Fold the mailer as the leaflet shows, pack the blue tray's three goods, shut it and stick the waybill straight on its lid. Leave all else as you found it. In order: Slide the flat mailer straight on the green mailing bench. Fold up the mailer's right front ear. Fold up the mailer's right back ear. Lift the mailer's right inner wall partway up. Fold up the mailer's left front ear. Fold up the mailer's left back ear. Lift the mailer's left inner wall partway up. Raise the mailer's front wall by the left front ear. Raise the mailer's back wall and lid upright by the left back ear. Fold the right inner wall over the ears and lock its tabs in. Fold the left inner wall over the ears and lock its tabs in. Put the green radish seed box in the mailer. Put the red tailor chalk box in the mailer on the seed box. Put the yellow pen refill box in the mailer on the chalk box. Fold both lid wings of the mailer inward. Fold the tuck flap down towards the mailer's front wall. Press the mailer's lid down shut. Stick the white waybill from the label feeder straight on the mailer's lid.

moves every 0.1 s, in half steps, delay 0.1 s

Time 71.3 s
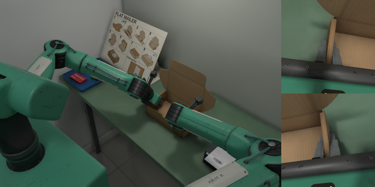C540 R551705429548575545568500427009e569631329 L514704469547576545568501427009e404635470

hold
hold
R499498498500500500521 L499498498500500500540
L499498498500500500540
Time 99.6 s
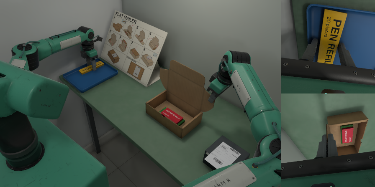C540 R563672430481597518427499432002e569625326 L418707550500600500563500422048e370639472

hold
L500498497500500500497
hold
L499496496500500500497
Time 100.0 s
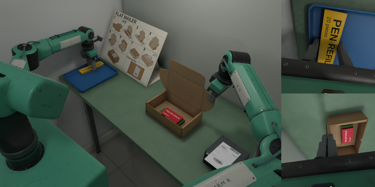C540 R563672430481597518427499432002e569625326 L418707550500600500563500422043e370639472

hold
L500498497500500500497
L500498497
L500496497
L500482497
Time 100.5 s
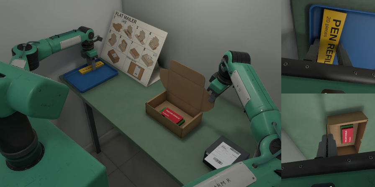C540 R563672430481597518427499432002e569625326 L418707550500600500563500422039e370639472

L500462497
L503438493500504500500
L510424486502506499500e501468502
L532434465502520499500e496466498
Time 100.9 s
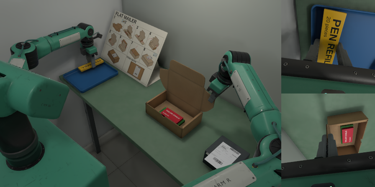C540 R563672430481597518427499432002e569625326 L419700550500600500562500421039e369636471

L559452438500536500500
L578472420500548500500
L584484415500552500500
L585488412500556500500e522490504
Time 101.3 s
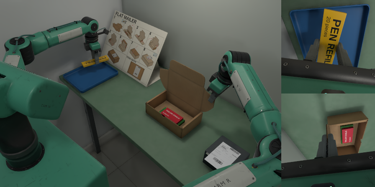C540 R563672430481597518427499432002e569625326 L430690539500600500542500409039e367631471

L590490409500558500500
L588490410500558500500
L588490410500558500500
L585490412499556498500e551494505
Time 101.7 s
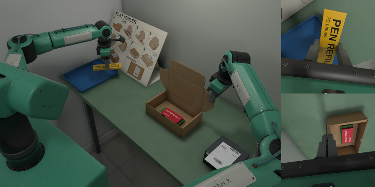C540 R563672430481597518427499432002e569625326 L450688521500600501500501400039e371629471

L586490411499558498500e554492503
L586488411500556500500e563490502
L588488410500556500500e569492500
L585490412499550498500e570496499
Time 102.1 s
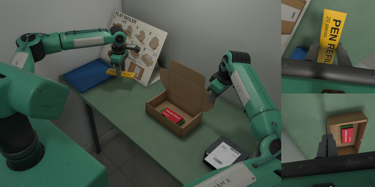C540 R563672430481597518427499432002e569625326 L469687502500600500458500409039e381627472

L585492412499542498500e574500496
L584494411500532500500e576498492
L582494409500524500500e581498489
L581496410500514500500e583498485
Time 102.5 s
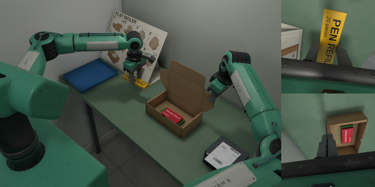C540 R563672430481597518427499432002e569625326 L487685484500600500432500427039e396626471

L579498411e585500481
L580498408e584500477
L578498410499500498500e586500473
L578498410e590502468
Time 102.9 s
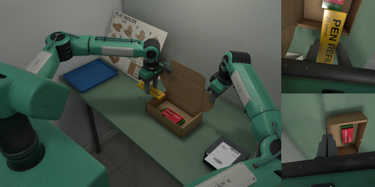C540 R563672430481597518427499432002e569625326 L505685465499600501427500432039e413625467

L577500412e591504462
L564518427e574514466
L544540449e556526475
L521556475e532534487
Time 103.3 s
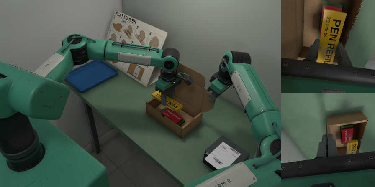C540 R563672430481597518427499432002e569625326 L522687447500600500427500432039e430625460

L506560491e518536494
L497548500e509528499
L497532500
L497516500
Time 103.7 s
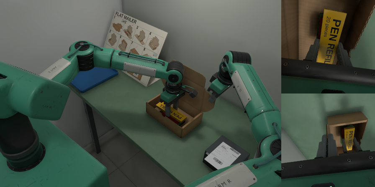C540 R563672430481597518427499432002e569625326 L525699444500600500427500432039e434631459

hold
hold
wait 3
L494500502
hold
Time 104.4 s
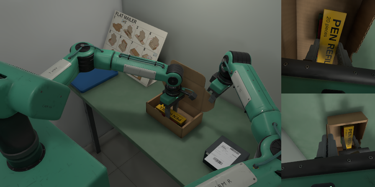C540 R563672430482597518427499432002e569625326 L525701444500600500427500432039e434632459

hold
hold
L499500498500500500509
hold
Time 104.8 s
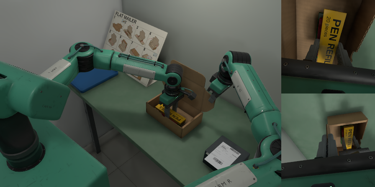C540 R563672430482597518427499432002e569625326 L525701444500600500427500432039e434633459

hold
hold
L497494500
L497476500
L497452500
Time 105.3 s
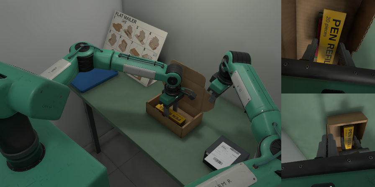C540 R563672430481597518427499432002e569625326 L524701444500600500427500432048e434632459

L495432503499500498500
L488422514494500495500
L472426533485500489500e450478523
L457430550477502482500
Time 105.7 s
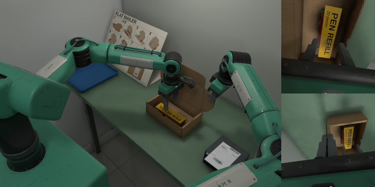C540 R563672430481597518427499432002e569625326 L523686446503600497427500432048e431628460

L448438562474502477500
L445442567473502475500
L445442567471502477500
L447444567471500477500e424520520
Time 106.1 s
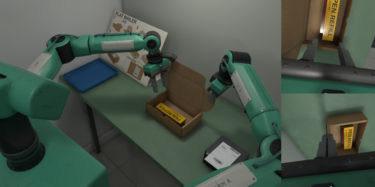C540 R563672430482597518427499432002e569625326 L512673460519596478426499433048e411628468

L455446571471500477500e441516513
L469452577475502479500
L499470582482502486500
L530488579490500493500
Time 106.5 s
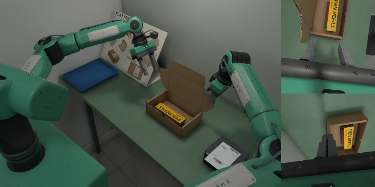C540 R563672430482597518427499432002e569625326 L504663476534585460425498434048e398632471

L548510559497500495500
L549526534
L537538503e548512488
L524542483e525514494
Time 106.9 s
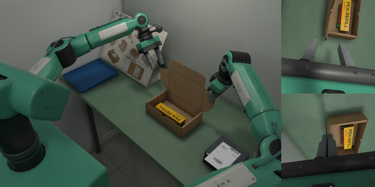C540 R563672430481597518427499432002e569625326 L513666488536582456425498434048e410634469

L517540476e515520497
L512534479e516520498
L506518488e513510498
hold
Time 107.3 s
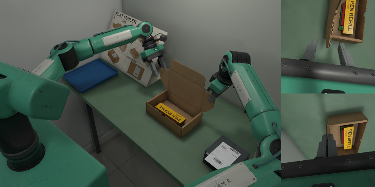C540 R563672430481597518427499432002e569625326 L516674484536583457425499434048e412638468

hold
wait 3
L499496496
hold
hold
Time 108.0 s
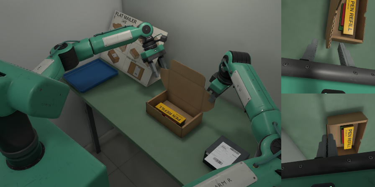C540 R563672430482597518427499432002e569624326 L517674483536583457425499434048e412638468

L499498498498500501460
R497498495501504502500 L500498500498500501460
R497496492501508502500 L501498502500500500460
L498498501502500499475
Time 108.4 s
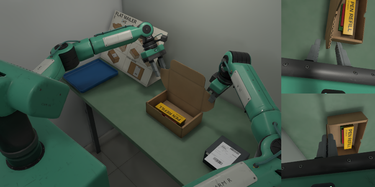C540 R563672430482597518426499433002e570624325 L517674484536583457425498434025e413638468

hold
hold
R499498498502504499500 L496498498500498500500
R494498495502518499500 L491498491500482500500
